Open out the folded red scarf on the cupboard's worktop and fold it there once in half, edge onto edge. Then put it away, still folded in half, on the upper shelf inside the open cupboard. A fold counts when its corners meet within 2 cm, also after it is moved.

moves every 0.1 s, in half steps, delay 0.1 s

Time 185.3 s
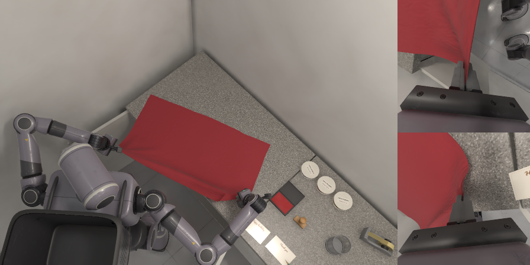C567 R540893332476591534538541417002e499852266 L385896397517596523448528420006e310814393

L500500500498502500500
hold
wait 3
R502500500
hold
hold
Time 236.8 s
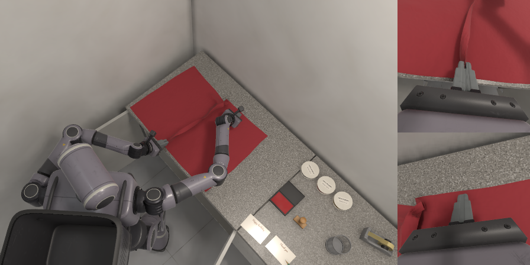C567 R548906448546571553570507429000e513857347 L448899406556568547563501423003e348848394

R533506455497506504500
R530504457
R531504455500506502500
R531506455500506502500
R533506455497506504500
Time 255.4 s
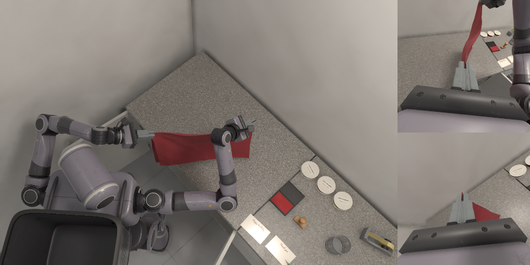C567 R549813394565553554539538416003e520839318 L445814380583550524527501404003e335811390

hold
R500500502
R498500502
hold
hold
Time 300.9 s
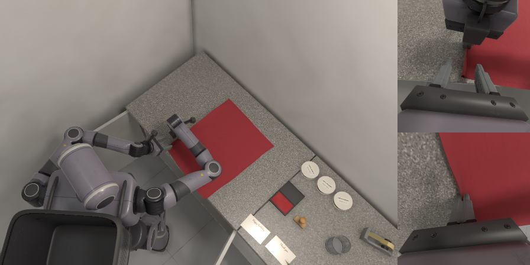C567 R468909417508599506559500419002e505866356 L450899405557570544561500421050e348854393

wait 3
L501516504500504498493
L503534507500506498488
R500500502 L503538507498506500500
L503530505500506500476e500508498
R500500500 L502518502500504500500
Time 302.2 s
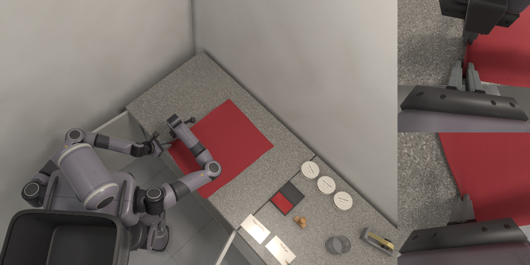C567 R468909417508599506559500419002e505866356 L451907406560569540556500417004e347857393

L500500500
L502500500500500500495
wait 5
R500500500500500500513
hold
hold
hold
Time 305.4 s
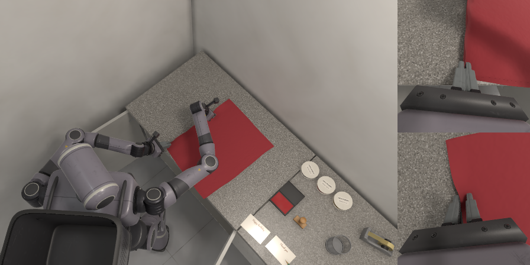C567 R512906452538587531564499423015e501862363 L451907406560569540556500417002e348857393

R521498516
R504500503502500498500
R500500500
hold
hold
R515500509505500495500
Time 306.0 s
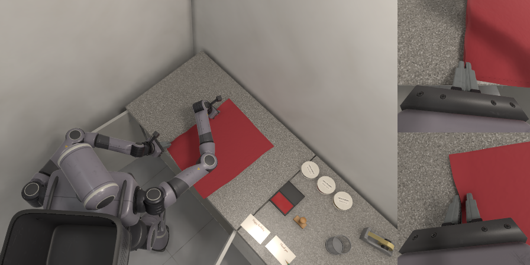C567 R516906455542584535565500424015e500862364 L451907406560569540556500417002e348857393

R531500520510500492500
R538502525510500490500
R538500527510500488500
R535498529512498488500
R535496529512496488500
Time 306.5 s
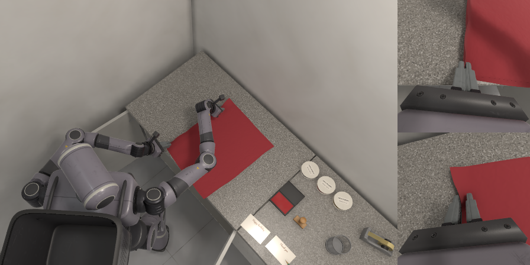C567 R524906460548578541565500424015e499862366 L451907406560569540556500417002e348857393

R535498529510496490500
R535498529510498490500
R536498527510498490500
R532498526510498490500
R519500516505498493500
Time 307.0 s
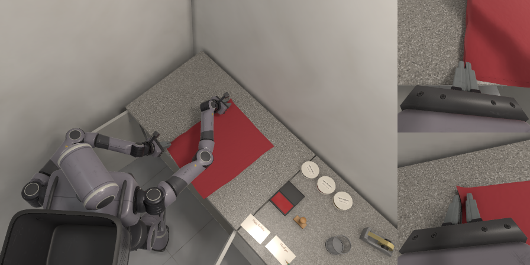C567 R533905468554568549567501426015e495863369 L451907406560569540556500417002e348857393

hold
R502500500
hold
R500500500
R500500500500500500492
R500500498500500500492
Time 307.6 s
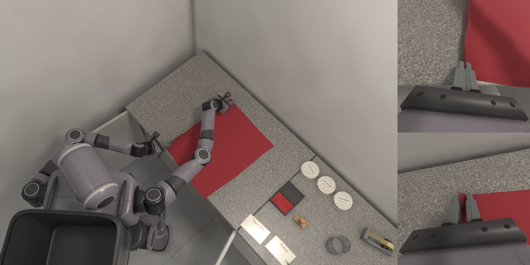C567 R536905470556566551567500426015e494863371 L451907406560569540556500417002e348857393

R500500500500500500494
R500500500
hold
hold
R500500500500500500495
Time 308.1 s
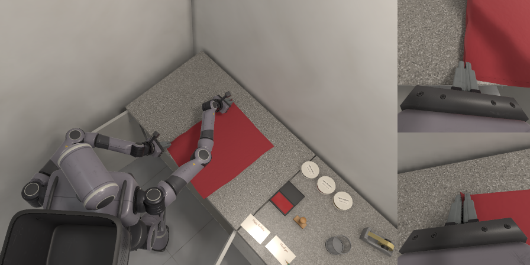C567 R536905470556566551567500426008e494863371 L451907406560569540556500417002e348857393

R500500500500500500491
hold
hold
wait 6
R500496500 L500494500
R500482500e502478500 L500482500e500482500
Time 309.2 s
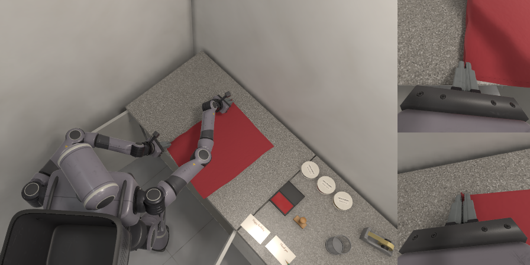C567 R536905470556566551567500426006e494863371 L451907406560569540556500417002e348857393

R500464500e502460500 L500466500e500464500
R500452500e502452500 L498454500e500454500
R500452500e502456498 L498452500e500454502
R500456500e502460498 L500456500e500460500
R500468500e498464500 L500468500e500466498
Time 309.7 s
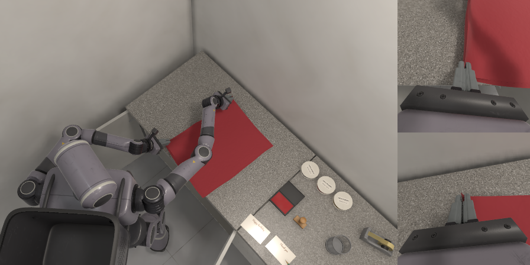C567 R536895470556566551567500426006e494853371 L451896406560569541556500417002e347848393

R500484500e496476501 L500484500e500478498
hold
hold
hold
hold
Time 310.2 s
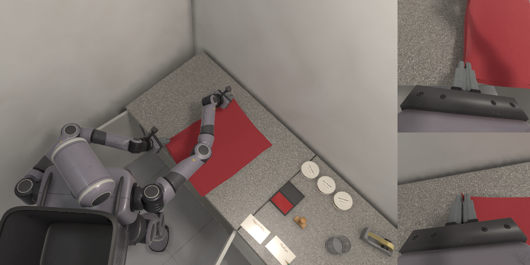C567 R536892470556566551567500426006e494848371 L451894406560569540556500417002e348844393

hold
hold
R494476487504504503500 L484474511513506508500
R486450475509508508500 L466448520523510516500
R483440468510510510500 L459438523529512522500
R481444468508510512500 L459440523528514523500
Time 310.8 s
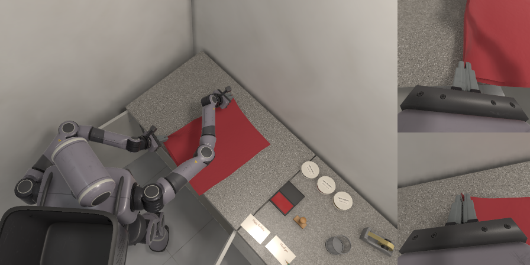C567 R534885466555565552565506424006e500846365 L446886409556569545552513416002e345835395

R479444468508510512500 L457440525528514523500
R478442465508510514500 L457438525526514523500
R474442465509510516500 L455440522526512525500
R472444462509510516500 L453440524526510525500e476432498
R469444460509510518500 L449442523526510525500e472432495
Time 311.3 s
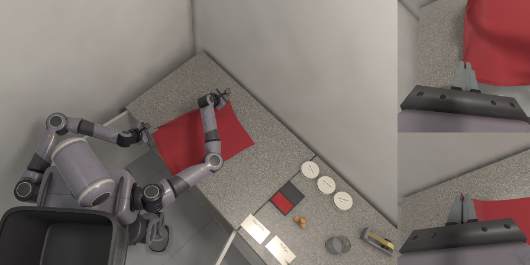C567 R528870457551568553556520420006e508842356 L435870415547568556535544417002e338818396

R465442457509510520500 L443440524526510527500
R456444451510512524500 L436442525526508527500
R449446446511514526500 L430444528526504527500
R440452440511514530500 L424452529522500524500
R434460437510512532500 L420460526518496522500
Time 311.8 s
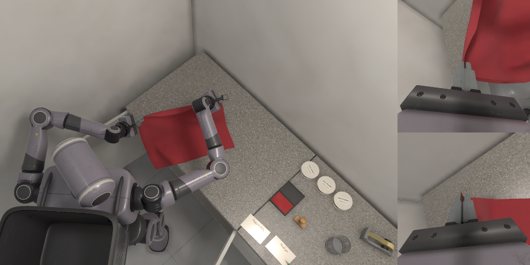C567 R518856445544572554543536417006e512839349 L420856421537564568517567428002e330805395

R434470441508512536500 L421472522514492521500
R435478445505510538500 L424480517511490520500
R438482448505508538500 L429484511505488519500e470470484
R440484450503506537500e512486466 L433486508502488521500e474470485
R442486453501506539500 L435488508500488520500e478476486
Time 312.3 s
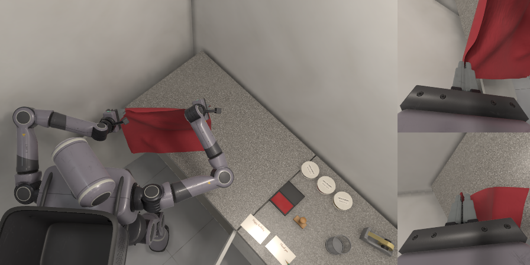C567 R500848430525578557521553418006e516836340 L399848426520561577508577437002e319796391

R441488455501506539500 L436490507498488522500
R439490454499504538500 L436490507498488522500
R440488450499504540500 L438490505498486524500
R440490448495504540500 L440492505496486524500
R440492448491502539500 L442494506493486525500
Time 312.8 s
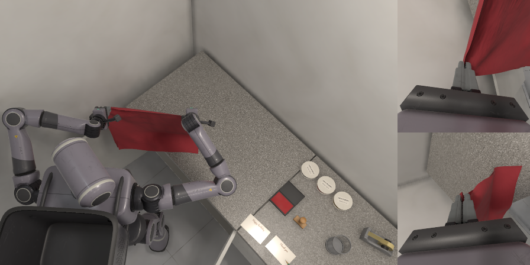C567 R484845417498582557498557418006e519833331 L382845428500564577499577436002e313791388

R437494446487500536500 L446498506489486524500
R434496439482498533500 L452502507487486524500
R435512435476496530500 L458516507485486524500
R439530434471496525500 L464534506484488523500
R445550435466496518500 L470554507482492523500
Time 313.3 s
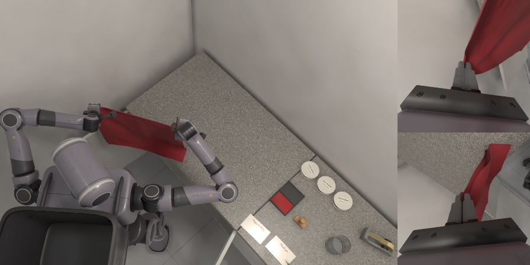C567 R465845401472584546483543411006e520831325 L370845428480569569491569428003e312789387

R450564438465494516500 L476570508482494523500
R456578441463494512500 L479584506482496521500
R462586442462494507500 L483590503482498521500
R465590447460492505500 L485594503482500519500
R471592450461492503500 L487598504483500517500e531550522
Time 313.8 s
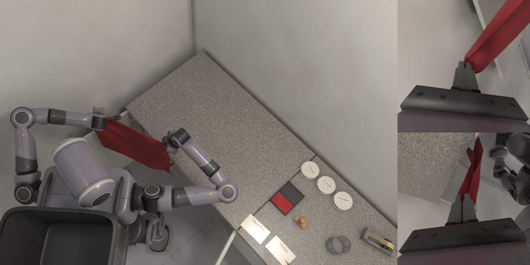C567 R452864385460590516485511402006e520833325 L365864429464575555482553417003e318797392

R476596453461492501500 L489600504483500515500e533554520
R478596455462494499500e490536531 L491600504483502515500e533556518
R481594458462492499500 L491598504483502515500
R484586463466492498500 L493590503483502513500
R492556476478496498500 L495556503
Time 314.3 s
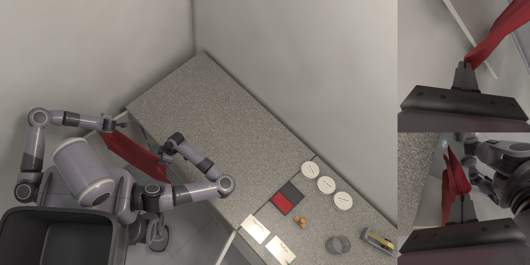C567 R444892373460589478492472404006e516846335 L363892429454579541474533409003e327815398

L495520503
R503504496 L495504503
L495502505502498502500
R502502498498498500500
hold
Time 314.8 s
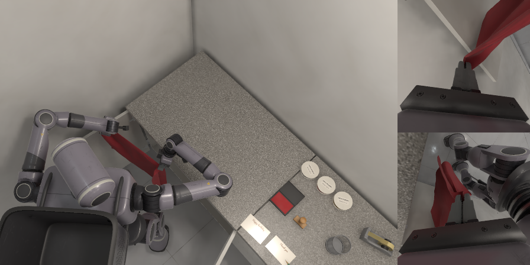C567 R443896371460588472492467406006e516847335 L363896429453579539474530408003e328816398

hold
R504500499
hold
hold
hold
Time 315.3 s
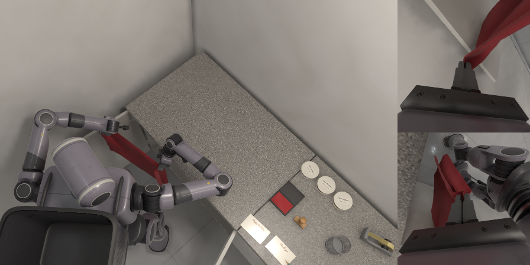C567 R443896371461587472493466406006e516847336 L363896429453579539474529408003e328816398

hold
hold
hold
hold
hold
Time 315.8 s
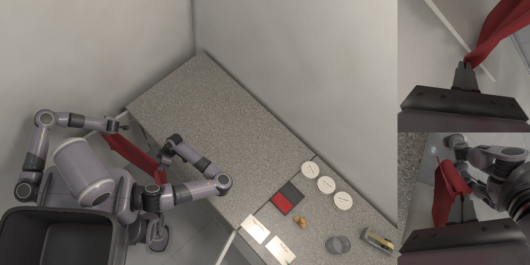C567 R443896371461587472493466406006e516847336 L363896429453579539474529408003e328816398

hold
hold
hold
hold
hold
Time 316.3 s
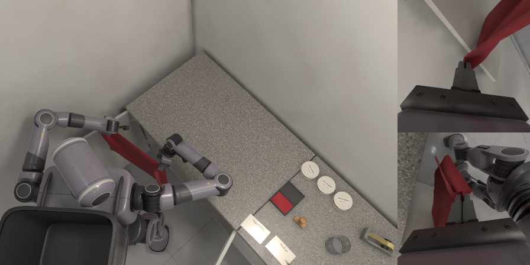C567 R443896371461587472493466406006e516847336 L363896429453579539474529408003e328816398

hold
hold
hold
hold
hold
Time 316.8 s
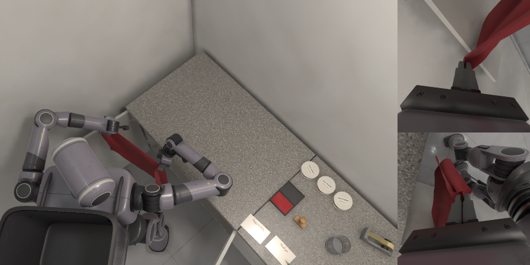C567 R443896371461587472493466406006e516847336 L363896429453579539474529408003e328816398

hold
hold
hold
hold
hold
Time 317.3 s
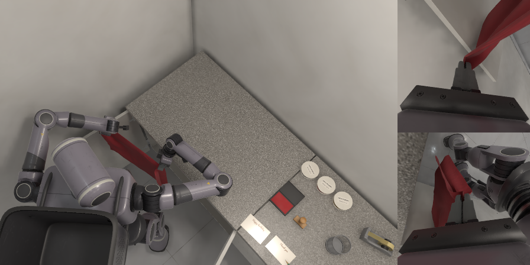C567 R443896371461587472493466406006e516847336 L363896429453579539474529408003e328816398

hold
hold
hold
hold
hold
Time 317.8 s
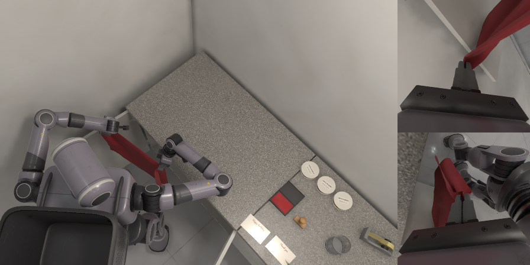C567 R443896371461587472493466406006e516847336 L363896429453579539474529408003e328816398

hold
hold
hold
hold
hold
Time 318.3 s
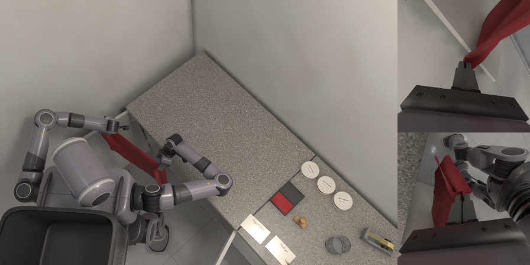C567 R443896371461587472493466406006e516847336 L363896429453579539474529408003e328816398

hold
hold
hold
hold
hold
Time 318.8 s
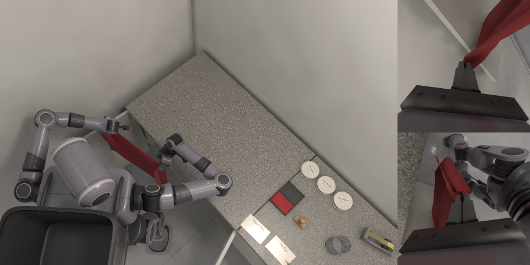C567 R443896371461587472493466406006e516847336 L363896429453579539474529408003e328816398

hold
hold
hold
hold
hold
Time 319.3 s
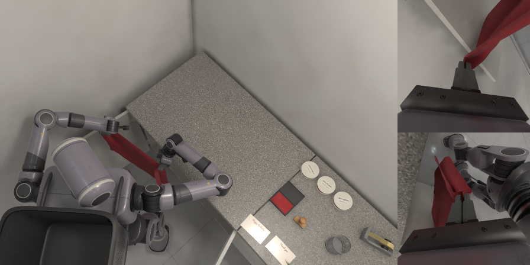C567 R443896371461587472493466406006e516847336 L363896429453579539474529408003e328816398

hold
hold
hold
R488530477500506500500 L495530493498500500500
R475558457502512502500 L493560480492502499500
R469570446502514502500 L494574475491502496500
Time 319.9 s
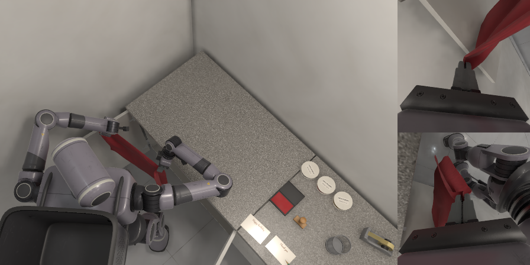C567 R441901368460588473490467406006e516848335 L363900428454580537474528408003e328818398

R473572448504514503500 L498574475492500497500
R474576453506514503500 L503578474491500496500
R478580455506512503500 L505582474491502494500
R481582460508512503500 L506584477491502492500
R484586465512512502500 L508586477491502492500
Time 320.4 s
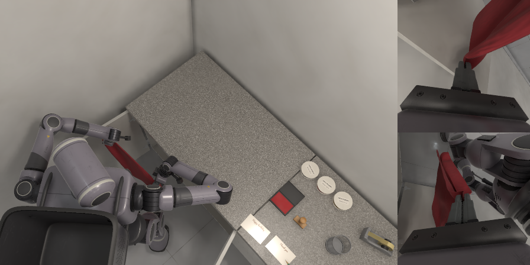C567 R434921356455587482480470407006e516852328 L363921421458585530473520406003e328830399

R489588472514510503500 L512588480489502492500
R494590479518508503500 L513590482490500490500e504572489
R506592491522504502500 L517590487494500487500e497576485
R514590503528500501500 L518586493497500485500e499566484
R524580515531498498500 L520576500501500484500e503554482
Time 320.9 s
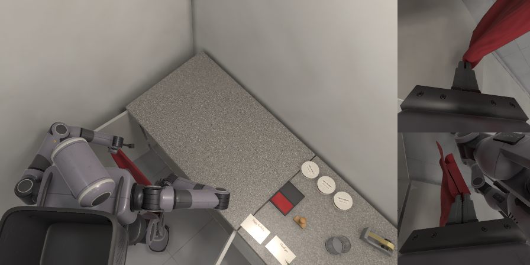C567 R433945351453588499475485404006e514859322 L366945416466591523474515405002e330848396

R531570522531494496500 L524566504503500482500
R534560527532492494500 L523558506505500483500
R536556527532494492500 L523554508505500483500e499544482
R537550529532494490500 L523550510505500483500e494546479
R539546534533494488500 L523546510505498483500e498540479
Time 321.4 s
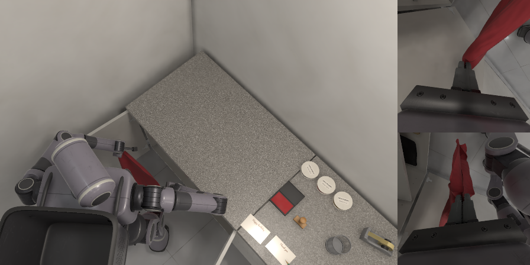C567 R441962357457587522481515403006e511865318 L372962418480594526477521405002e331861392

R540544536531494485500 L523542510507498483500
R541540534530496483500 L523538510507500483500
R544532537528498481500 L521532510507500485500
R546526539526500478500 L521526510506500487500
R545520541524504478500 L521518506504502489500
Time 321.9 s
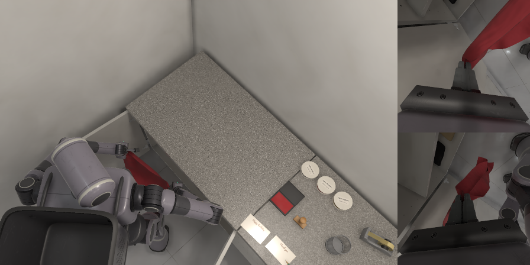C567 R452972366468584543489542410006e506873309 L378972421494595531482530406002e332870386

R545512541523508476500 L520512504502502490500
R547508541521510473500 L518508503501502492500
R546506539519512473500 L518506503503500492500
R544506539517512473500 L518506503503500492500
R544504539516512470500 L516506503501502494500
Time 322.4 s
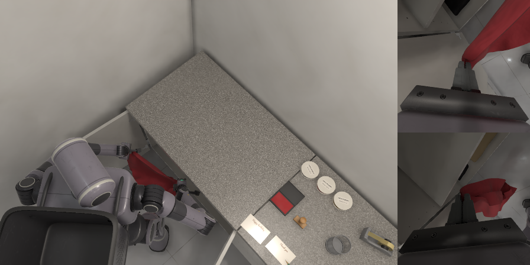C567 R465976378494578562495562421006e495882298 L384976422503594534483534407002e334874383

R542504538514512470500 L514506503501502494500
R540504536511512472500 L514506503501502494500
R538504535511512472500 L514504503
R538504535511514472500 L514504501503502496500
R537502533509516471500 L512502500503502496500
